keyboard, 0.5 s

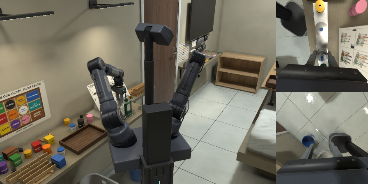R 366 786 1686, -1 100 0, 29 0 -96, 55. L -161 811 1637, -1 100 1, -72 -1 69, 37. Base. Camera 982, -1 41 91, 100 2 0

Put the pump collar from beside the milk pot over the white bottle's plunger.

L> a3 w2 x36
